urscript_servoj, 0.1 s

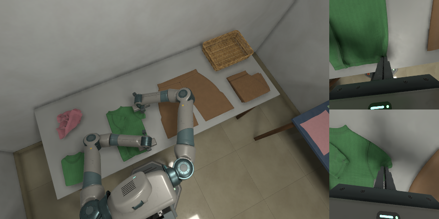R joints 86 34 -114 94 84 -64 64, 613 -202 33, 0 0 -100, -2 -100 0, 4. L joints 66 -3 -101 114 64 -91 117, 322 -127 34, 0 0 -100, -3 -100 0, 1. Torso joints 768. Base. Camera 97 -115 1519, 29 -17 -94, -43 -90 3
servoj([1.4965, 0.5934, -1.9843, 1.6484, 1.4587, -1.1198, 1.1106]) # right
rq_move(247) # right
servoj([1.1473, -0.0565, -1.7711, 1.9828, 1.1127, -1.5903, 2.0433]) # left
rq_move(252) # left
set_torso([0.768])
set_base([0.000, 0.000, 0.0000])

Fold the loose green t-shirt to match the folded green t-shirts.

servoj([1.4950, 0.5940, -1.9812, 1.6349, 1.4662, -1.1191, 1.0822]) # right
rq_move(243) # right
servoj([1.1419, -0.0745, -1.7622, 1.9557, 1.1141, -1.5945, 2.0610]) # left
rq_move(255) # left
set_base([0.000, 0.000, 0.0004])
